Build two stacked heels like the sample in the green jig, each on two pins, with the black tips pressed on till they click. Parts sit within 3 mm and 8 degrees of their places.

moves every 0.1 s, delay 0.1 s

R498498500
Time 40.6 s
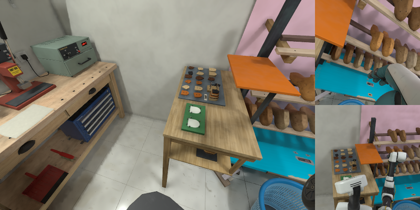C542 R644564308500600500561500579096t515488623i521606624m504606625r487607622l472604602e592578262 E537541

E510505
E535516
E567531
E592542
E599545
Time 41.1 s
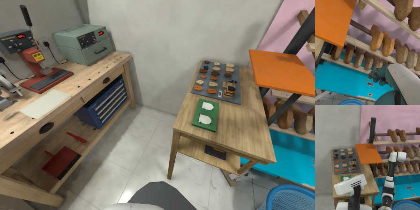C547 R657562277500600500576500565096t515488623i521606624m504606625r487607622l472604602e596576243 E549547

E584538
hold
hold
hold
hold
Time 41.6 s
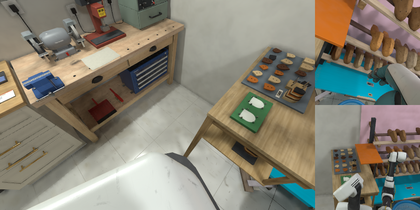C554 R664560231500600500592500540096t515488623i521606624m504606625r487607622l472604602e596574217 E566554

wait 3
R498497500
R498491500e500493498
R498482500e499484498
R498474501e499475499
R498472501e499473499
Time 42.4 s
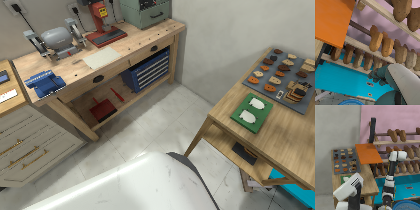C554 R664559231500600500592500540096t515488623i521606624m504606625r487607622l472604602e596572217 E566554

R498473501e499474499
R499475501e499476498
R499479501e499479498
R499484501e498484498
hold
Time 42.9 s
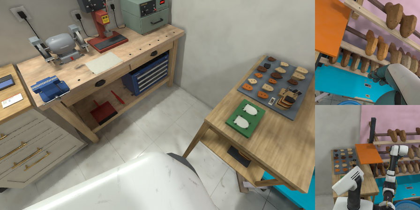C554 R666558231500600500592500540096t515488623i521606624m504606625r487607622l472604602e597572217 E566554

hold
hold
hold
hold
hold
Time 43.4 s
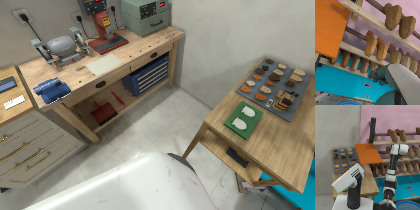C554 R666560232500600500592500540096t515488623i521606624m504606625r487607622l472604602e597573217 E566554

B500501499
B500506497
B500513495
B500520492
B500526488
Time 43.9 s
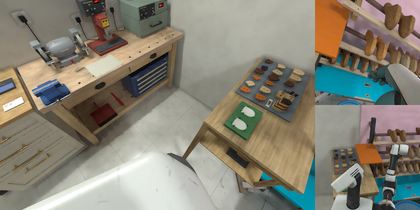C554 R665560232500600500592500540096t515488623i521606624m504606625r487607622l472604602e596573219 E566554

B500532485
B500538483
B501544480
B501550477
B501555475
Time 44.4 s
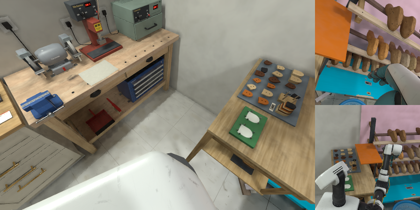C554 R666560232500600500592500540096t515488623i521606624m504606625r487607622l472604602e596573219 E566554

B501559474
B501563472
B501565471
B501568469
B502570468
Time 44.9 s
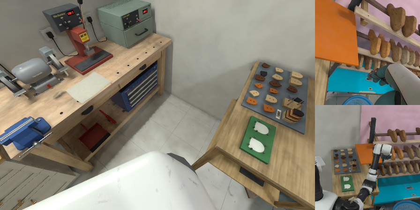C554 R666560232500600500592500540096t515488623i521606624m504606625r487607622l472604602e597573217 E566554

B502573467
B501572468
B501572467
B502572468
B502571468
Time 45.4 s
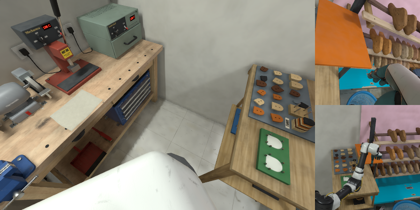C554 R666559232500600500592500540096t515488623i521606624m504606625r487607622l472604602e597573217 E566554

B501568469
B501566470
B501563472
B501559473
B501555475
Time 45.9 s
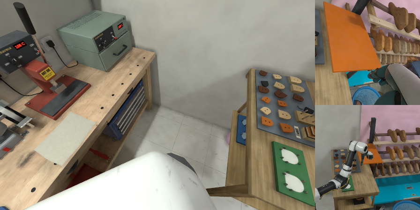C554 R666559231500600500592500540096t515488623i521606624m504606625r487607622l472604602e597573216 E566554

B501551477
B500544480
B500538483
B500533485
B500527488
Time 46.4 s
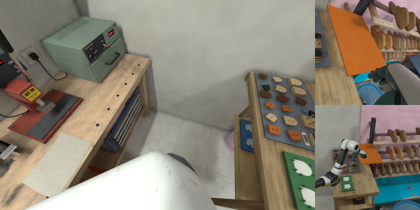C554 R666559231500600500592500540096t515488623i521606624m504606625r487607622l472604602e597573216 E566554

B500520491
B500513494
B500507497
B502504499
B505506500
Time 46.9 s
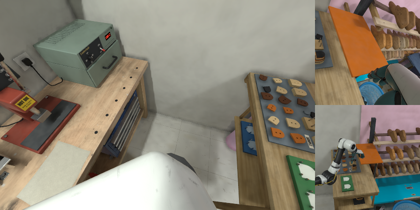C554 R666560231500600500592500540096t515488623i521606624m504606625r487607622l472604602e597573216 E566554

B510512500
B515519500
B521525500
B525531501
B530536501
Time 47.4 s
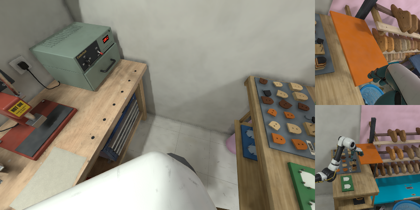C554 R666559233500600500592500540096t515488623i521606624m504606625r487607622l472604602e597573219 E566554

B533541500
B536545500
B539549500
B542551500
B544554500
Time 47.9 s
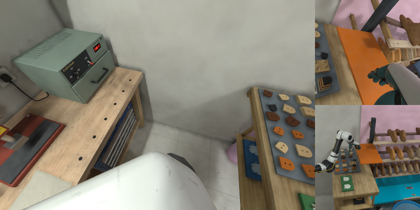C554 R666560232500600500592500540096t515488623i521606624m504606625r487607622l472604602e597573218 E566554

B545556501
B546557501
B547558500
B547558500
B547558500
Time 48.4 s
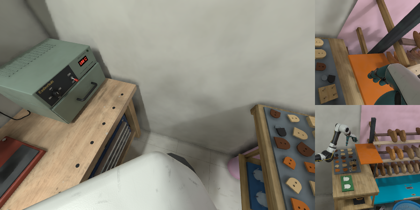C554 R666560232500600500592500540096t515488623i521606624m504606625r487607622l472604602e597573217 E566554

B545556501
B543553500
B541550500
B538547500
B535543501
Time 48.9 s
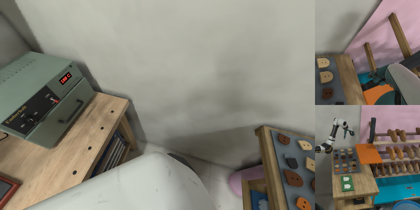C554 R666560231500600500592500540096t515488623i521606624m504606625r487607622l472604602e597573216 E566554

B531538500
B527533500
B522528500
B518522501
B513516500
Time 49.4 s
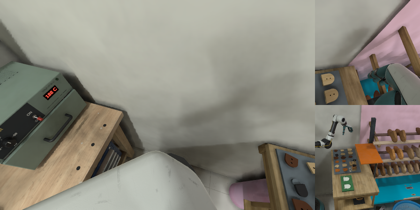C554 R665560231500600500592500540096t515488623i521606624m504606625r487607622l472604602e597573215 E566554

B508510500
hold
hold
hold
hold
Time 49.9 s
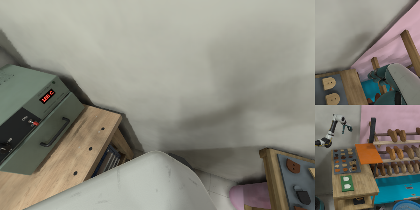C554 R666560231500600500592500540096t515488623i521606624m504606625r487607622l472604602e597573217 E566554

hold
hold
hold
hold
hold
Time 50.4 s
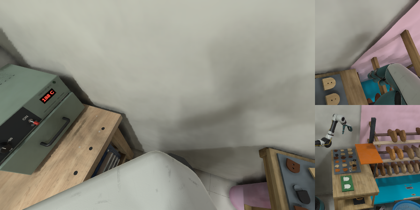C554 R666560232500600500592500540096t515488623i521606624m504606625r487607622l472604602e597573217 E566554

hold
hold
E493500
E475497
E447494
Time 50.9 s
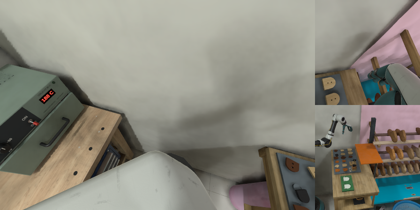C554 R666560236500600500591500542096t515488623i521606624m504606625r487607622l472604602e597573220 E564554

E416490
E386487
E362485
E344483
R498498500 E333482
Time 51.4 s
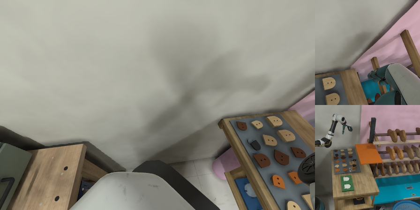C550 R636561326500600500552500585096t515488623i521606624m504606625r487607622l472604602e588574275 E531550

E331481
E336482
E349483
E369485
E396488
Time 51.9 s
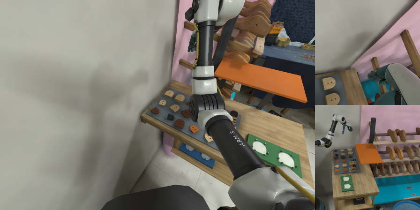C545 R521562395500600500472500596096t515488623i521606624m504606625r487607622l472604602e527576325 E483545

E428492
hold
hold
hold
hold
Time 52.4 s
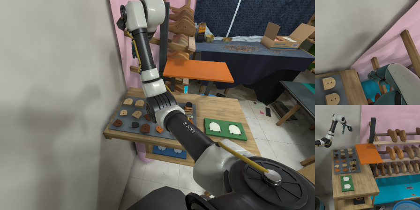C544 R479563395500600500449500586096t515488623i521606624m504606625r487607622l472604602e502577329 E469544

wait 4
Ri501500500r500495501
Rm501500500r500472499l501485506
Ri502500500m502500500r501440477l505454502
Rr502443452l507438477
Rr505469448l506455454
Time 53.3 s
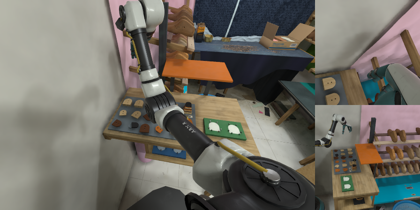C544 R479563395500600500449500586096t515488623i523605624m506606625r489546598l474555602e502577329 E469544

Rr502494470l504484459
Rr500500493l500499480
Rr500500498l501500497
R499502499500501500500t500509501i500488501m500491500r500500498l501500497
R497511502500504500500t500512501i500486501m500488500l501501498
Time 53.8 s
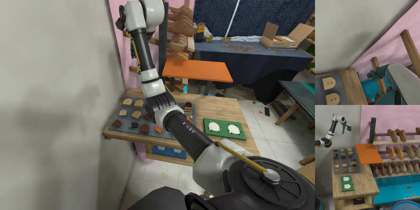C544 R479563395500600500449500586096t515490624i523602625m506604625r490540567l479538562e502577329 E469544

R495524505500508500500t500507501i501494500m500488500l500501498
R493537508500512500500t500505500i501497500m500495500
R492546510500515500500m501500500
R491550512501517500500t500508501i500495501m500499500r500500498l500500499
R491550512501517500500t500501500i499500500m500499500r500500499l501500500
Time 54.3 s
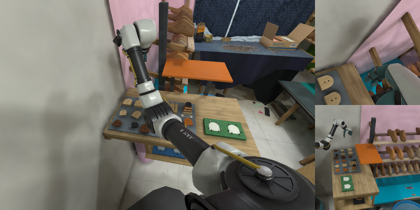C544 R476583401500600499469500595076t515502625i524591626m506594625r490540566l479539560e500588323 E469544

R491551512501517499500t500505500i499498500m500496500l500500499
R491552512500517499500t500499500i500502500m500499500r500500501l500500501
R491551512501517500500t500498500i500501500
R491551512501517500500
R491552512501517500500
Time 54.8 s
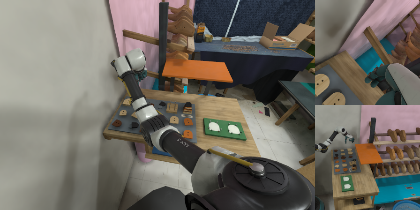C544 R472610408500600500498500600075t515502625i523592626m506592625r490540566l479539560e498596316 E469544

R491551512501516500500
R493549510501514500500
R495544506501510500500
R497532502
R499521499500502500500
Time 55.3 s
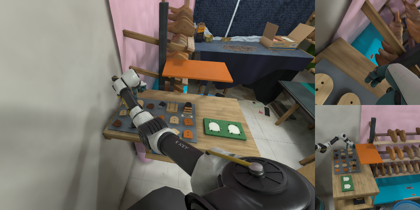C544 R469634412500600500518500598075t515502625i523592626m506592625r490540566l479539560e496597315 E469544

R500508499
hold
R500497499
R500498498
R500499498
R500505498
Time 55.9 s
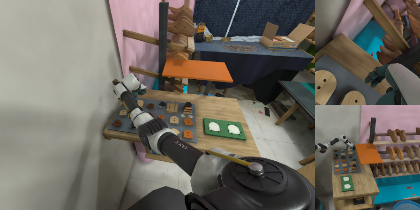C544 R469636413500600500519500598075t515502625i523592626m506592625r490540566l479539560e496597315 E469544

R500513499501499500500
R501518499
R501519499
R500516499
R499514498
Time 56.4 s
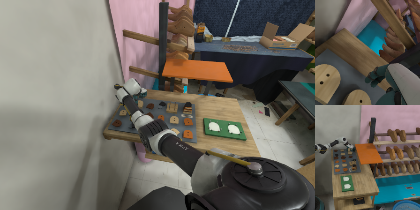C544 R469645413500600501518499598076t515501625i523592626m506592625r490540566l479539560e497598314 E469544

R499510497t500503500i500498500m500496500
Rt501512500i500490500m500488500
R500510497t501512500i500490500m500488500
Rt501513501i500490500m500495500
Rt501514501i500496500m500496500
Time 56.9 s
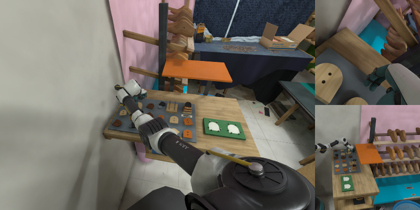C543 R468645414499600499518501598064t513502624i523581626m506580625r490540566l479539560e496596317 E469544

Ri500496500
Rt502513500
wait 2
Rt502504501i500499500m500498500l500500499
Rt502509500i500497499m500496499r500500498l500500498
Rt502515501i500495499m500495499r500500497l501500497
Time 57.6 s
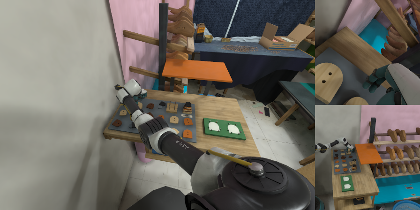C543 R468645414499600499518501598060t514501624i523577626m506577625r490540566l479539560e497596317 E469544

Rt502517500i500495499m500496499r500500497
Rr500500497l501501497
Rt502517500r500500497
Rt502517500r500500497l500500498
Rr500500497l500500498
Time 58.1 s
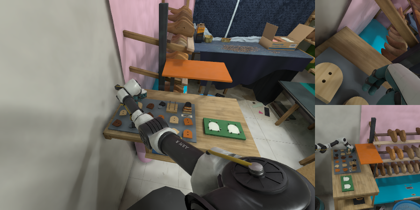C543 R468645414499600499518501598054t514503624i523571625m506572624r491540561l479540555e496596317 E469544

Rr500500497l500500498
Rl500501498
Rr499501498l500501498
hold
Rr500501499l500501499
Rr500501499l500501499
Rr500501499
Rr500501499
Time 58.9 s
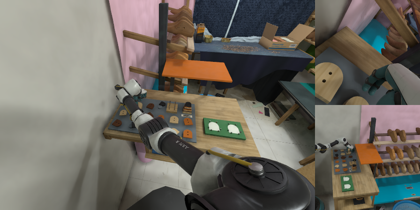C543 R468645414499600499518501598053t514503624i523571625m506572624r490543556l478542551e496596317 E469544

Rr500502499
hold
hold
hold
Rt502517500
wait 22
R501502499
R501495499
R500487500t501509500i500505501m500505501r500499502l500499501
R499480499t500492500i500514501m500513501r500498506l501499503
R499477497t499484501i500519501m500518501r500499506l501497506
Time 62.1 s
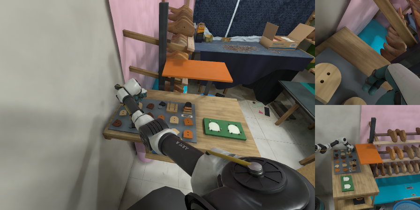C544 R469643413500600500518500598042t516517624i523574625m506575625r490542557l478541552e497597314 E469544

R500479496t500486500m500514500r500498507l501498507
R500487498t500493500
R499494499r500499503l500500502
Rl500500501
hold
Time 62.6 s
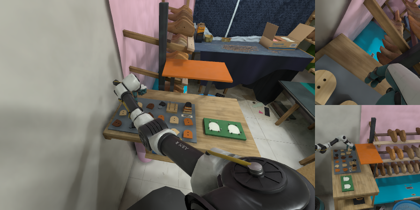C544 R469636413500600500518500598075t515502625i523591626m506592625r490540565l479539559e496597315 E469544

hold
hold
R500498498
R500497497
R500496497
hold
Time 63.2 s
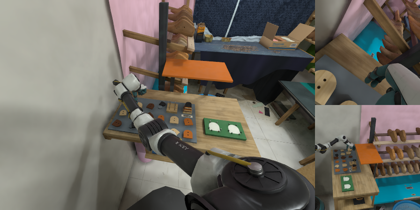C544 R469636412500600500518499598075t515502625i523591626m506592625r490540566l479539559e496598314 E469544

hold
hold
R498505492
R496512485500501500500
R496519482
R496519486
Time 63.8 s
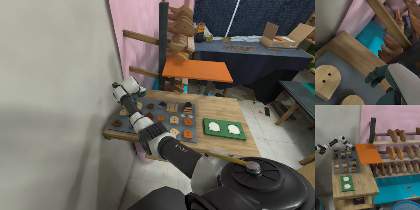C544 R468641408500600500519500598075t515502625i523591626m506592625r490540566l479539559e496602311 E469544

R497519491
R499515496
R500509499
R500502499
R500498499
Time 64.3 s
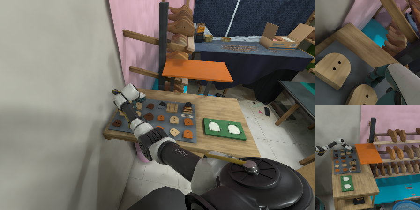C544 R467648406500600500519500598074t515502625i523591626m506592625r490540566l479539559e496604309 E469544

R500498498t500504499i500496499m500494500
Rt500511499i500490499m500488500
Rt500511500i500489500m500488500
Rt500503500i500499500m500499500
Rt500506500i500499500m500499499r500500499l500500499
Rt500511500i500497500m500497499r500500497l501500497
Rt500511500i500495500m500495499
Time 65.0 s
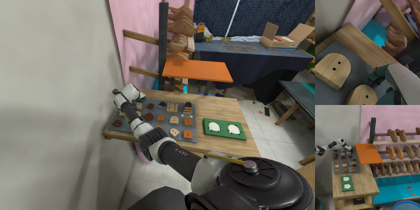C544 R467648406500600500519500598058t515510624i523584625m506584625r490540565l479539559e496604309 E469544

Rt500512499i500493500m500493499r500500497l501500497
Rr500500497l500500497
Rt501511499m500493499
Rr500500497l500501498
hold
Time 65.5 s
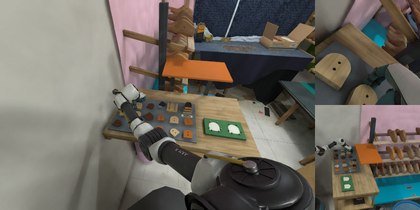C544 R467648406500600500519500598056t515511624i524582626m506583625r491540560l479539554e496604309 E469544

R500491498r499501497l500501498
R500479498
R500464498500500500500
R503451498r500501499l500501499
R514453494500497500500
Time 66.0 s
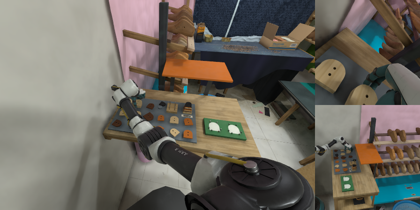C544 R468636406500600500519500598056t515511624i524582626m506583625r490541557l478541552e496603310 E469544

R533467487500493500500
R548485481499491500500r500502499l500501499
R555494479499490500500
R555498479500489500500
R555499479500489500500
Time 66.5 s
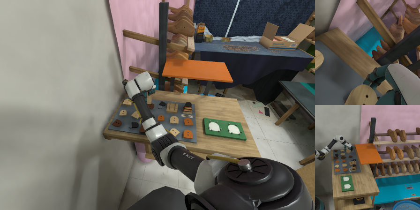C544 R489627398499600500504500600056t515511624i524582626m506583625r490543556l478542551e513615306 E469544

R555498479500489500500
R555498479499489499500
R553499480499489499500
R551499481500490500500
R544498482500491500500
